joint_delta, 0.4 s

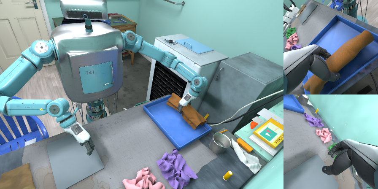R joints 58 57 -64 122 40 -62 46, 489 -197 133, 8 3 -100, 94 34 9, 45, tips 15 17 124, 21 76 125, 4 77 125. L joints 54 56 -44 67 83 -89 -89, 474 470 71, 0 34 -94, 0 94 34, 53, tips 16 -13 124, 21 -81 125, 4 -80 125. Torso joints 318. Base. Camera 945 -253 814, -62 46 -64, 53 84 9

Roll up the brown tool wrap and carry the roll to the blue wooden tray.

R500500500500500500500501t500500500i500500500m500500500 L517511455598383491602485t501484499i500511499m500507499 B500500500
